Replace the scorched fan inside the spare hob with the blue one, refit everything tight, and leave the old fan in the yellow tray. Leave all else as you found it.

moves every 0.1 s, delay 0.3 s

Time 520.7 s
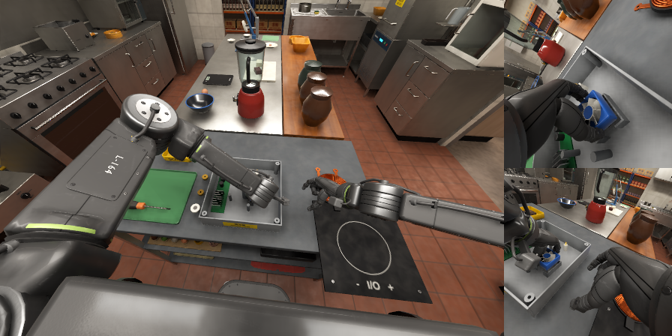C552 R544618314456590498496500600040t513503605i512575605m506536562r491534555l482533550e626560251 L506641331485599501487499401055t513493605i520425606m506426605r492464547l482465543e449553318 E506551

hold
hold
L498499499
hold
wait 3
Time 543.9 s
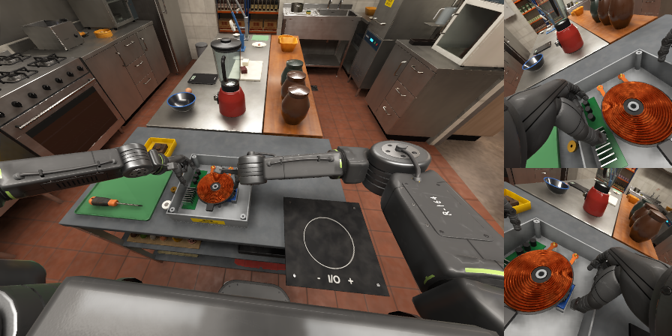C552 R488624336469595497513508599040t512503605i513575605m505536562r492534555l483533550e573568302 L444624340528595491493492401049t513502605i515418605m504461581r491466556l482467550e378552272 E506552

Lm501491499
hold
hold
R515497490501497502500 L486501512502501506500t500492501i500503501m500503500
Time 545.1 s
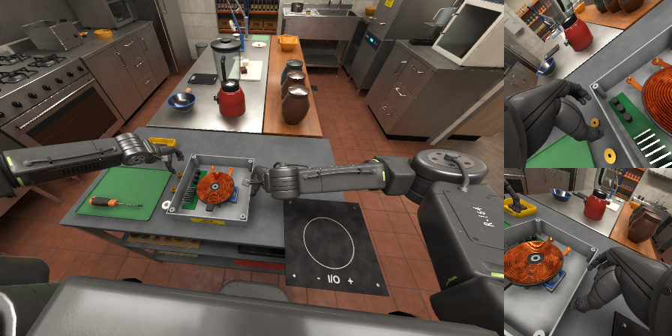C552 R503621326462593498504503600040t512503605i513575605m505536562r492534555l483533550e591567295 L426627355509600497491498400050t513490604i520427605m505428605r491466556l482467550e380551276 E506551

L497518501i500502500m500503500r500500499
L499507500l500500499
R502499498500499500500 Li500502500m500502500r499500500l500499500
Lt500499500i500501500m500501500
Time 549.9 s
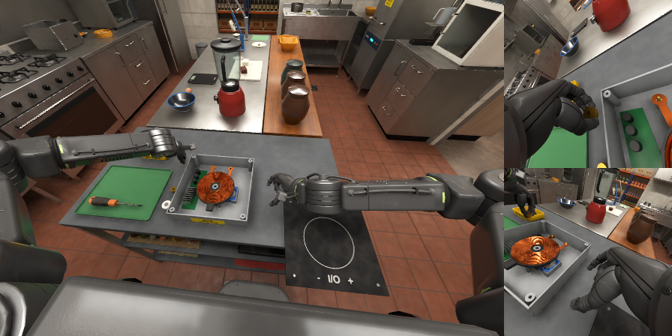C552 R516618317457590498495500600040t512503605i513575605m505536562r492534555l483533550e609564281 L433627363501600499538499407016t513475604i520447605m504445605r491464547l482465543e391553292 E506551

L540500504500454501500e585471540
L535501504501455501500e585475531
L528506503501466501500e569487520
L520512502501479501500e548502512
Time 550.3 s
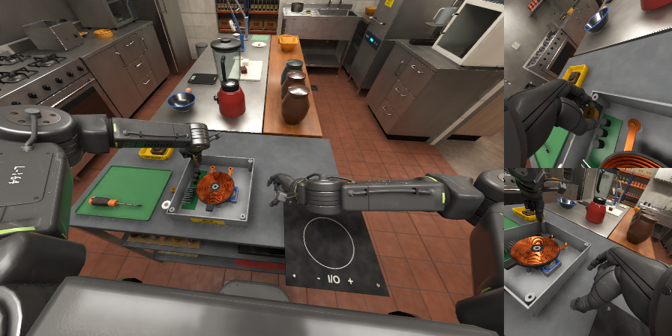C552 R516618317457590498495500600040t512503605i513575605m505536562r492534555l483533550e609565280 L447628364501600499578499438016t513475604i520447605m504445605r491464547l482465543e411549308 E506551

L511520501e530512507
L505524500
L501519499
hold
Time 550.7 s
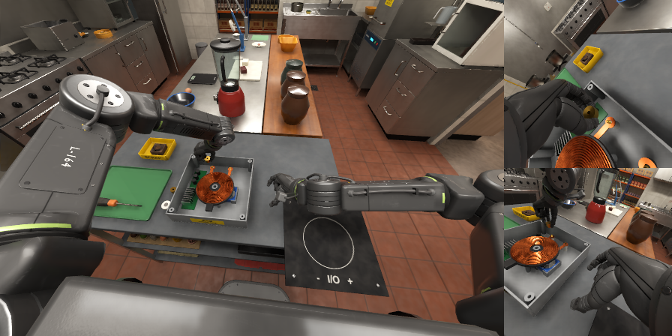C552 R516618317456590498495500600040t512503605i513575605m505536562r492534555l483533550e608565280 L456630365500600500596500474016t513475604i520447605m504445605r491464547l482465543e433544316 E506551

hold
hold
hold
hold
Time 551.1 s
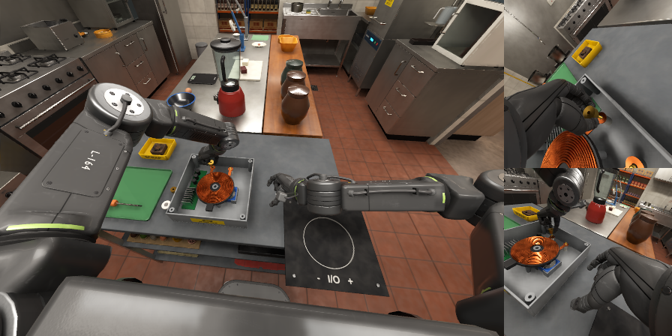C552 R516618317457590498495500600040t512503605i513575605m505536562r492534555l483533550e609565280 L458637365500600500597500477016t513475604i520447605m504445605r491464547l482465543e438548317 E506551

hold
hold
L499499499
hold
Lt500481493i498510496
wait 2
L500500499
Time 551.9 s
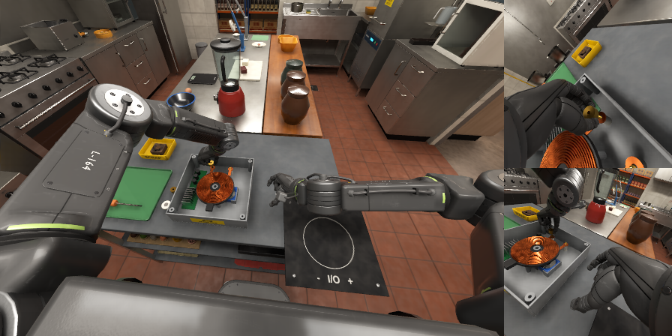C552 R516618317457590498495500600040t512503605i513575605m505536562r492534555l483533550e609565280 L457637365500600500597500476016t513475604i520447605m504445605r491464547l482465543e437548317 E506552

L500501499
L500502500
L500502500
L500503500
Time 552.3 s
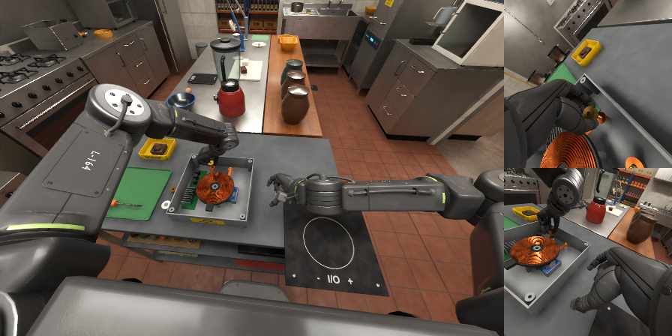C552 R516618317457590498495500600040t512503605i513575605m505536562r492534555l483533550e609565280 L457637365500600500597500476016t511475604i520447605m504445605r491464547l482465543e437548317 E506551

L500504499
L500505499
L500505499t503480493i498509497m501511495
L499505499
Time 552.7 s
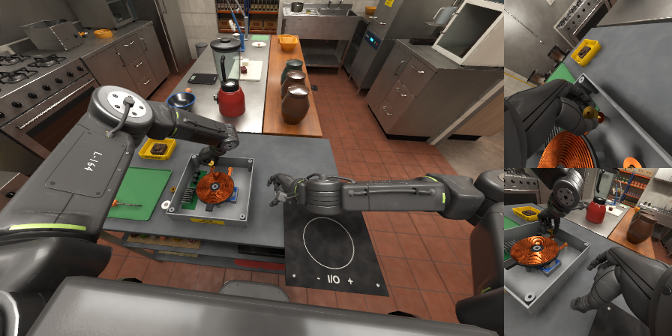C552 R516618317457590498495500600040t512503605i513575605m505536562r492534555l483533550e609565280 L458638366500600500597500476016t511475604i520447605m504445605r491464547l482465543e438549317 E506551

L499506499
L499505499
hold
hold
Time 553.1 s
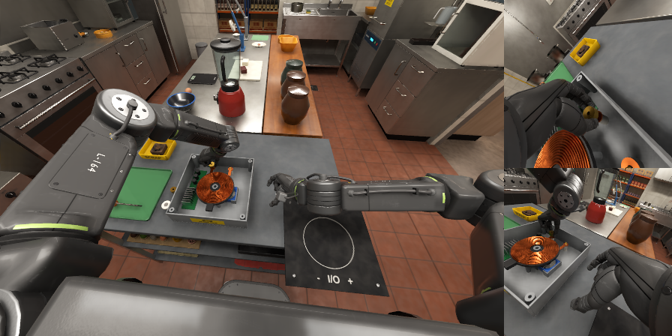C552 R516618317457590498495500600040t512503605i513575605m505536562r492534555l483533550e609565280 L458640366500600500597500476017t512475604i520447605m506445605r491464547l482465543e438550317 E506552

hold
L500500499
hold
hold
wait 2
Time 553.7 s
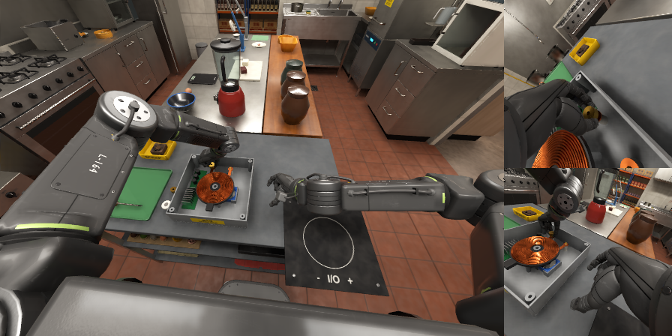C552 R516618317457590498495500600040t512503605i513575605m505536562r492534555l483533550e609565281 L458641366500600500597500476017t512475604i520447605m506445605r491464547l482465543e438551317 E506552

hold
L500500499500508500500t504480493
L500500499500516500500
L500500499500528500500
L500500499500537500500
L501500498500544500500e464499492
L501500498500548499500e452510488
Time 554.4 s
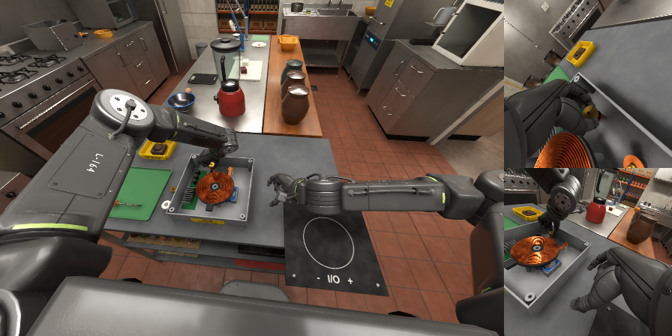C552 R516618317456590498495500600040t512503605i513575605m505536562r492534555l483533550e609565281 L457641366500600500594500467017t513475604i520447605m506445605r491464547l482465543e437550317 E506551

Re501499500 L501500498500551499500e443520482
L501500498500552499500e442525477
L501500498501552500500
L501500498501553500500e457515477
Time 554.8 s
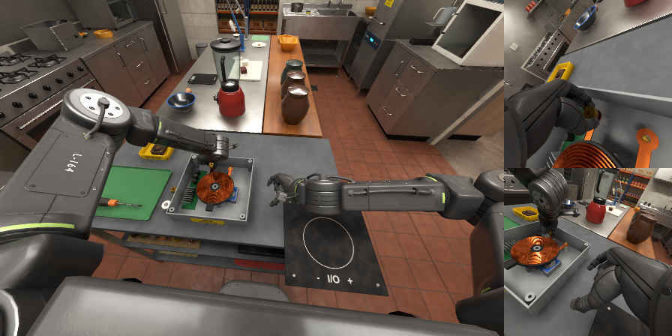C552 R516618317456590498495500600040t512503605i513575605m505536562r492534555l483533550e609565281 L458641366500600499569500427017t513475604i520447605m506445605r491464547l482465543e428549315 E506552

L501500498501553500500
L500500498501553499500e468506479
L500500498500553499500e476504483
L500501498500552499500e484501488
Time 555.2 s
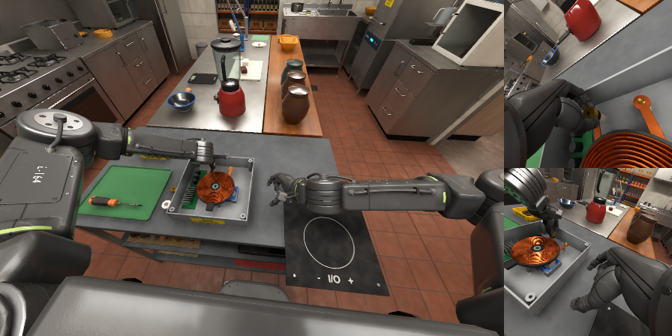C552 R516618317457590498495500600040t512503605i513575605m505536562r492534555l483533550e609564281 L458640366499600499518499402017t513475604i520447605m506445605r491464547l482465543e411554308 E506552

L500501498500547500500t499481493m499510496e495496497
L500501499500541499500e503489503
L500501500501536500500t497482493i499513496e503499503
L500501501501535500500
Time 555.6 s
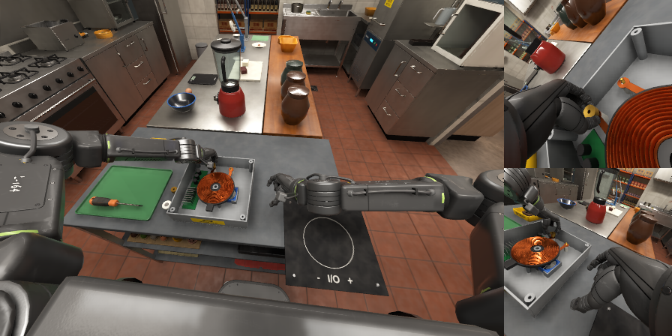C552 R516618318457590498495500600040t512503605i513575605m505536562r492534555l483533550e609565281 L458641365499600499461499408016t516474604i520445605m506445605r491464547l482465543e402556303 E506551

L499500500501537500500
L499500499500542499500t497480493i498510497
L498500499500547498500
L498500499500550498500
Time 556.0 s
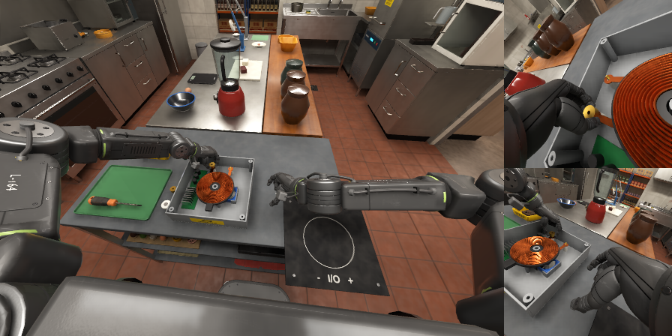C552 R516617318456590498496500600040t512503605i513575605m505536562r492534555l483533550e609564281 L458640365498600500428499431016t515475604i521447605m505446605r491464547l482465543e401554303 E506552

L498500499500550498500
L499500499500548498500
L499500499499542498500e538513519
L499500499499532499500
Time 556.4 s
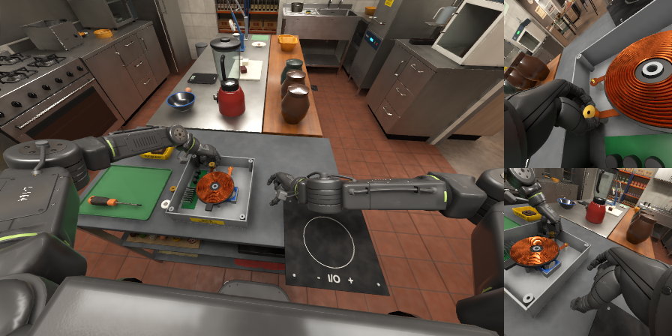C552 R516617318457590498495500600040t512503605i513575605m505536562r492534555l483533550e609564281 L457640365498600500403498475016t515475604i520446605m505445605r491464547l482465543e402565302 E506552

L499500499499520499500t497482493m500512495
Lt498489496i499507498m500507497
Lt500498500i500501500m500502500
Lt501501500i500499500m500499500
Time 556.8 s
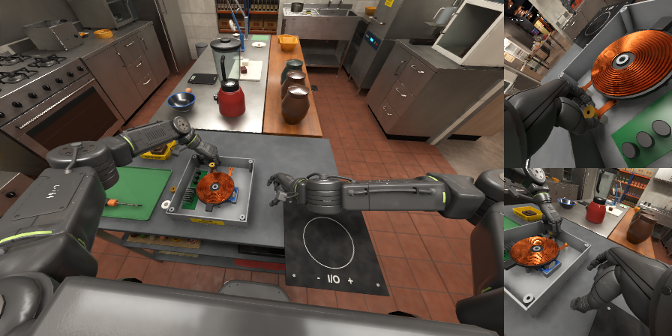C552 R516618317457590498495500600040t512503605i513575605m505536562r492534555l483533550e609564281 L457641365500600500402500518016t514474604i520446605m505445605r491464547l482465543e412571306 E506551

Lt501501500i500498500m500499500
Lt500502500i500498500m500498500
Lt500503500i500498500m500498500
Lt500508500i499493500m500493500r500500501l500500501
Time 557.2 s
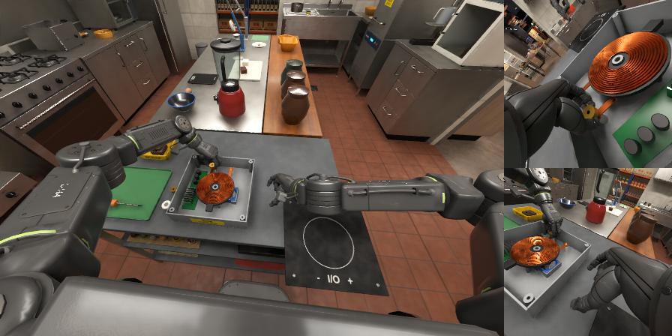C552 R516618317457590498495500600040t512503605i513575605m505536562r492534555l483533550e609565281 L457641365500600500403500523019t514476604i521444606m505443605r491464547l482465543e415571307 E506552

Lt499508500m500493499r500501503l500501503
Lm500496500r500503504l501502504
Lr500501505l501501505
L500497499500496500500l500500503
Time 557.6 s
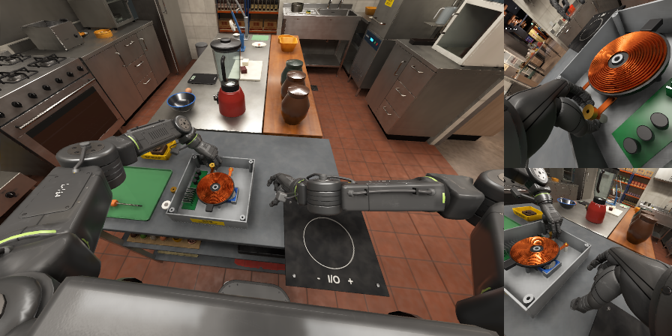C552 R516618317457590498495500600040t512503605i513575605m505536562r492534555l483533550e609565280 L457641365500600500403500523029t514480604i520439606m505438605r491464547l482465543e415571307 E506551

L500492499500486500500r500500503l500500503
L500486499501472500500
L500482499501456501500r500500502e460479480
L500482498501445500500e460472480
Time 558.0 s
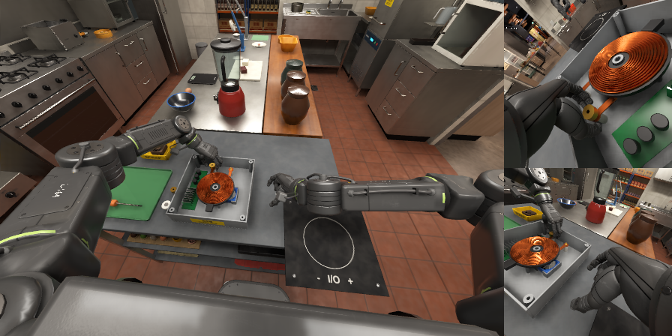C552 R516618317457590498495500600040t512503605i513575605m505536562r492534555l483533550e609565280 L457641365500600500402500521036t513485604i520436606m505436605r492466553l482467548e415571307 E506552

L500486498500443499500l500500501e469468484
L502489498500446498500r500500501e482463492
L502492498500450498500e493462499
Re500501500 L502494497500454498500e497473500
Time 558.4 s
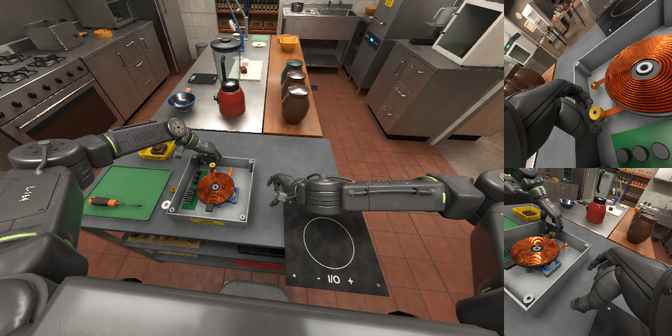C552 R516618317457590498495500600040t512503605i513575605m505536562r492534555l483533550e609564280 L457636366498600500403498474036t513485604i520436606m505436605r492466555l482467550e404565302 E506551

Re500501499 L503496497501457498500e495494496
L503497498501456498500e495511495
L501498500502448499500
L500497502502439500500
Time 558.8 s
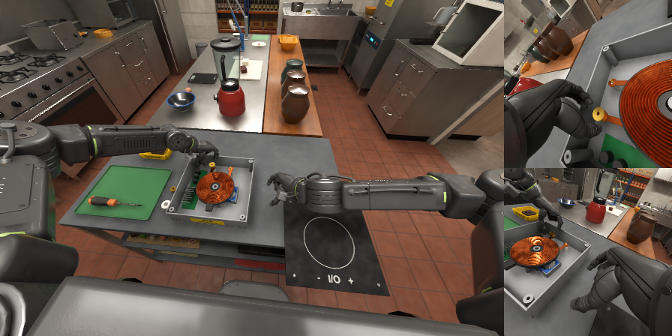C552 R516617317457590498495500600040t512503605i513575605m505536562r492534555l483533550e609564280 L457633365498600499431498427036t513485604i520436606m505436605r492466555l482467550e399553300 E506552

L500496503503432500500
L500497503503429500500e530513521
L501500501502428500500e544501530
L501504500501428501500e557488536
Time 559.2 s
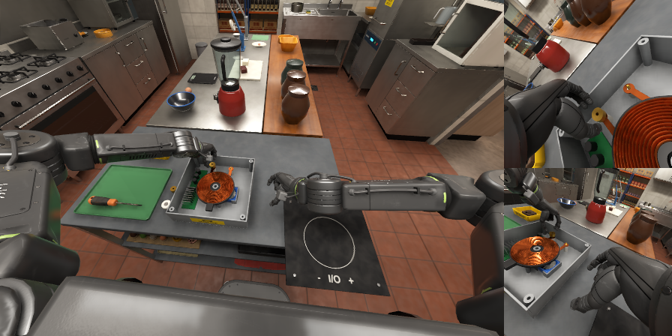C552 R516617317457590498495500600040t512503605i513575605m505536562r492534555l483533550e609565280 L458633365499600498481497402036t513485604i520436606m505436605r492466555l482467550e398557299 E506552

L501508499501429502500e567480537
L500512499500431503500e575476534
L499513500501439503500e571481526
L499512500501451502500e560489518
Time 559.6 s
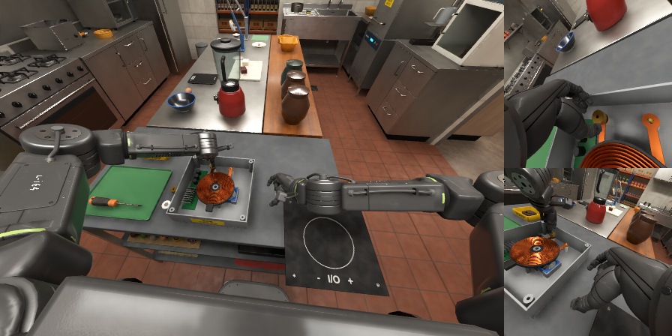C552 R516618317457590498495500600040t512503605i513575605m505536562r492534555l483533550e609565280 L458635365502600499556498417036t513485604i520436606m505436605r492466555l482467550e409560307 E506551

L499507500501468501500e540495510
Le522500505
hold
L499500499
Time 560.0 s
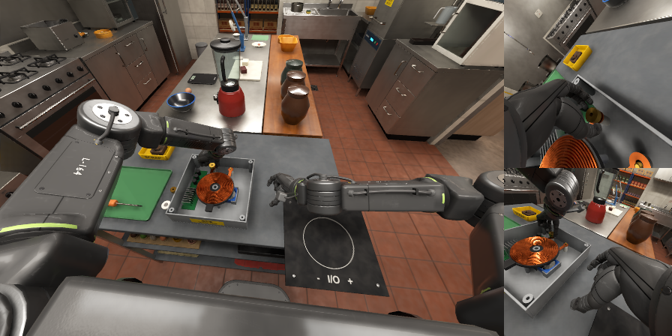C552 R516618317457590498495500600040t512503605i513575605m505536562r492534555l483533550e609565280 L457640365500600500595500467036t513485604i520436606m505436605r492466555l482467550e430554315 E506551

hold
hold
Lt500498501i500504500m500503500
Lt500492501i500509500m500509500
Lt500496500i500505500m500505500
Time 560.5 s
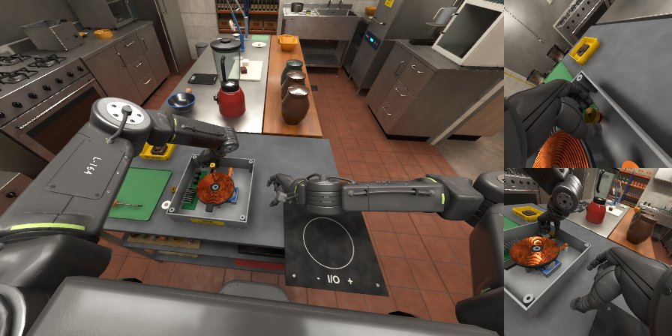C552 R516618317457590498495500600040t512503605i513575605m505536562r492534555l483533550e609565280 L457641366500600500597500477036t513485604i520436606m505436605r492466555l482467550e435554317 E506551

Lt500492499i500504499m500504499r500500499l501500499
Lt501485496i499507498m500507497r500500497l501500498
Lt502477493i499511497m500510496
Lt502478493m500509497l501500498
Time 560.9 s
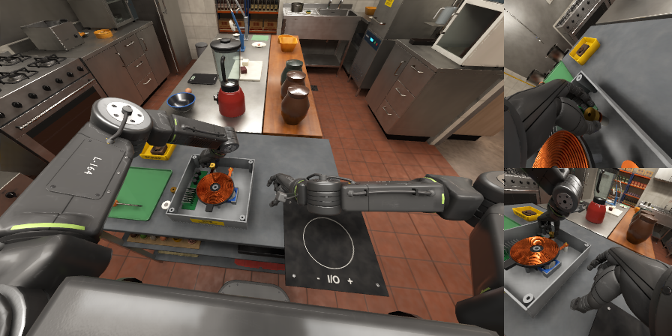C552 R516618317457590498495500600040t512503605i513575605m505536562r492534555l483533550e609565280 L457641366500600500597500477025t513481605i520443606m505442605r492466555l482467550e435554317 E506551

Lt502479493i499508498m500508498r500500498l500500498
L498499499500501500500r500500498
L498499499500507500500t501479493m500508497r500500498l500500498
L498499499500516500500r500500498
L498499499500527500500r500500498l500499498
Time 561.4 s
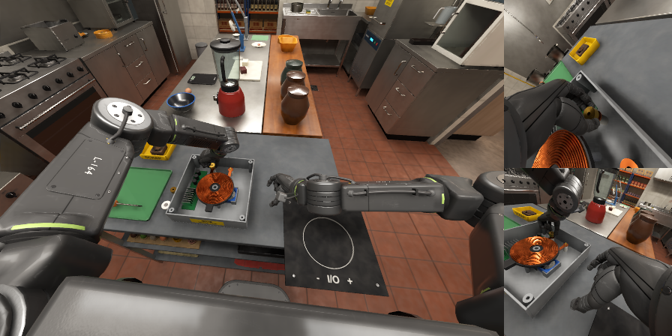C552 R516618317456590498495500600040t512503605i513575605m505536562r492534555l483533550e609565280 L458641365500600500597500476017t513476604i520447604m505446604r492466552l483467548e435554317 E506551

L498499499500536500500
L498499499500544500500r500499498l500499498
L498500499500549500500e462498489
Re499500501 L498500498500551500500e452509483
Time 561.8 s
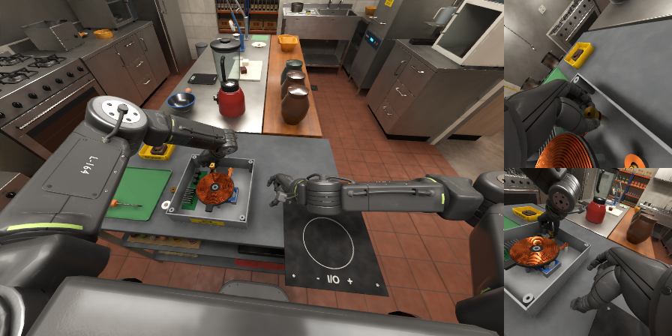C552 R516618317456590498495500600040t512503605i513575605m505536562r492534555l483533550e609565280 L458641365500600500593500463017t514477604i519448605m506447604r492466550l482467546e433552316 E506551

L498499499500552500500e447516478
L498499499501552499500r500499499l500499499e448520475
L497499499501553499500
L497499499501553500500e462508477
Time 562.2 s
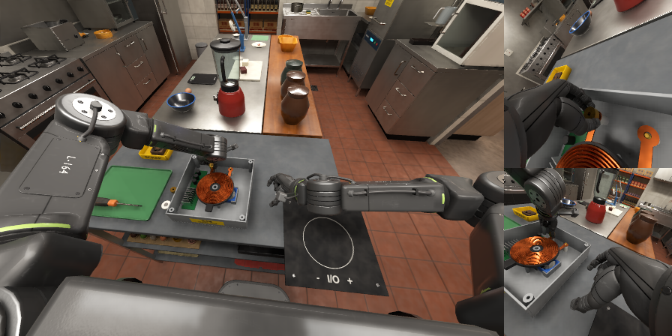C552 R516618317456590498495500600040t512503605i513575605m505536562r492534555l483533550e609565280 L458641366500600499564499423017t514477604i519448605m506447604r492465548l482466544e422551314 E506551

L497499499501553500500
L497499499501553500500e477502484
L498500499501552499500t497480492i499509497r499499499e484500488
L499500500500548499500e492498494
